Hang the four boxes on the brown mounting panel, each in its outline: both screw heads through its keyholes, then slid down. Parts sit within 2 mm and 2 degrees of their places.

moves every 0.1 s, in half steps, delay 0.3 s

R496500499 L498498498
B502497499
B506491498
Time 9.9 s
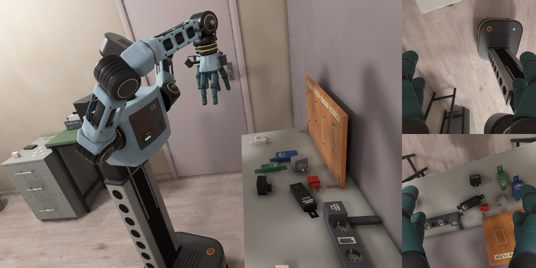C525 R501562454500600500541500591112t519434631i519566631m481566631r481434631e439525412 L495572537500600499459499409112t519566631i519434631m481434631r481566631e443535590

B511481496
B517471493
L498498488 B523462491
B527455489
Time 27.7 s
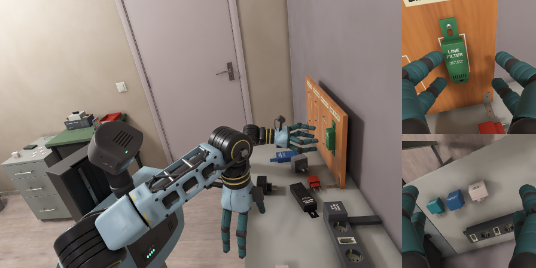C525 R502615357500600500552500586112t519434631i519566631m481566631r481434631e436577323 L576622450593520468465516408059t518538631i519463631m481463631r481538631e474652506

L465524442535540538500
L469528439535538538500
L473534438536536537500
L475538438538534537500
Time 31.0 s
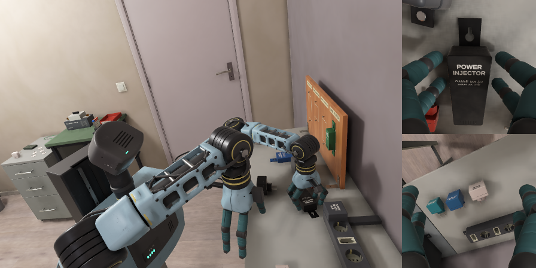C525 R502615357500600500552500586112t519434631i519566631m481566631r481434631e436577323 L560665421500600500400500491059t518537631i519463631m481463631r481538631e512614481

L498498498500500500500t500495500i500505500m500505500r500495500
Lt500495500i500505500m500505500r500495500
Lt500499500i500501500m500501500r500495500
Lt500494498i500510498m500510498r500491498
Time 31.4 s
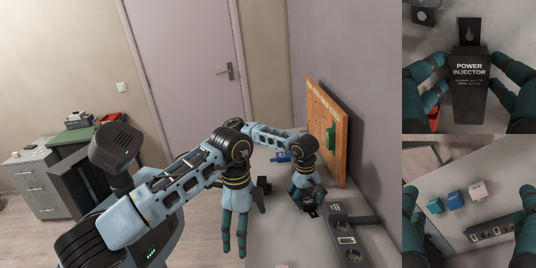C525 R502615357500600500552500586112t519434631i519566631m481566631r481434631e436577323 L560665421501600500400501492046t518531631i519469631m481469631r481532631e512614481

Lt500481494i500528491m500528491r500473491
L496492501t500471488i500543479m500543479r500458480
L496466501t500469486i500546475m500546475r500455476
L497434505t500470487
L502400518497498496500e490472502
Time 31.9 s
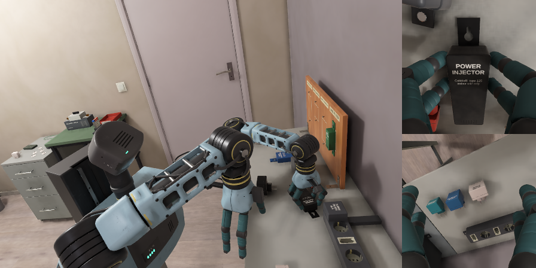C525 R502615357500600500552500586112t519434631i519566631m481566631r481434631e436577323 L560665421500600500400500491041t518528631i519471631m481471631r481528631e512614481

L504382536494494493500t500471488r500457477
L508382556485486487500
L509396572477480480500
L512412585473476477500
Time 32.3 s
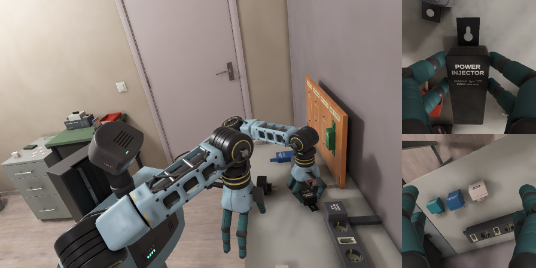C525 R502615357500600500552500586112t519434631i519566631m481566631r481434631e436577323 L561656422501600499400501491039t518527630i519471631m481472631r481527631e511612481

L514422595470476476500
L515432601468478476500
L518438605468478474500
L519446610468478476500
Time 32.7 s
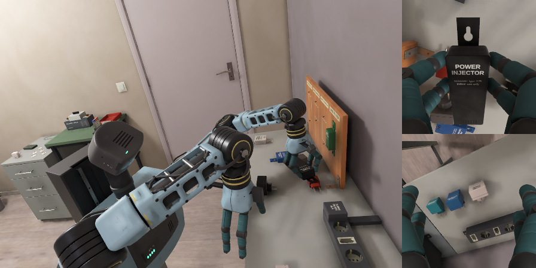C525 R502615357500600500552500586112t519434631i519566631m481566631r481434631e436577323 L563637433512599488402509480039t518527630i519471631m481472631r481527631e505612489

L520450614468478476500
L521456618471480478500
L523458618470480476500
L523464620473480477500
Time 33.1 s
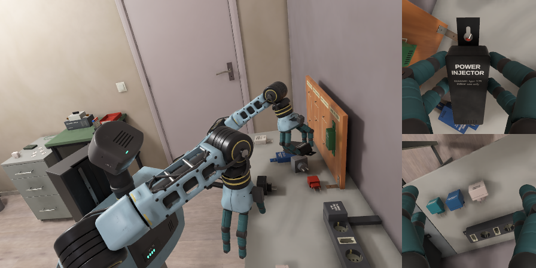C525 R502615357500600500552500586112t519434631i519566631m481566631r481434631e436577323 L568624454531590469409518463039t518527630i519471631m481472631r481527631e496623500

L526466621472480475500
L526472623472480475500
L526474623472478475500
L526480623474476475500
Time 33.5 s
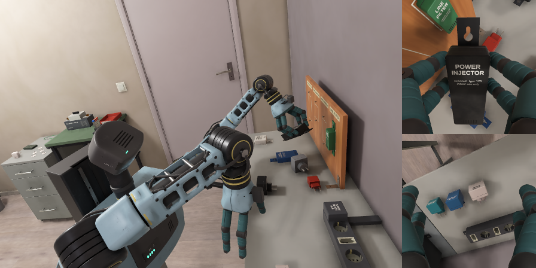C525 R502615357500600500552500586112t519434631i519566631m481566631r481434631e436577323 L572618472544579459416521450039t518527630i519471631m481472631r481527631e493627502

L528484621476474474500
L527490619476472472500
L528494615476470472500
L529500610475466470500
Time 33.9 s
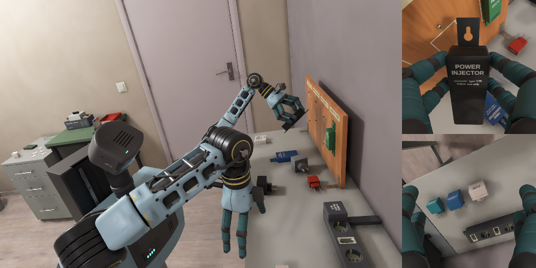C525 R502615357500600500552500586112t519434631i519566631m481566631r481434631e436577323 L577613493560564452426522437039t518527630i519471631m481472631r481527631e490630504

L528508604473464469500
L528514594471460467500
L528522584468458466500e476560503
L529530570466456464500e468570503
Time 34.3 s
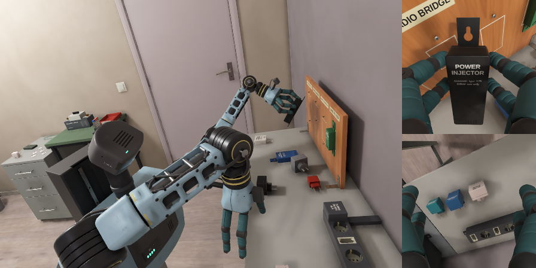C525 R502615357500600500552500586112t519434631i519566631m481566631r481434631e436577323 L584612516579543456444521420039t518527630i519471631m481472631r481527631e488632505

L528536553464458463500e464574502
L523538534466464466500e463566500
L518534519471472471500
L509522506482484481500
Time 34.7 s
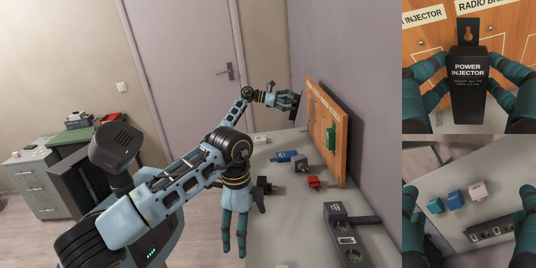C525 R502615357500600500552500586112t519434631i519566631m481566631r481434631e436577323 L590616531594518472469513406039t518527630i519471631m481472631r481527631e483643506

L502510502
hold
hold
hold
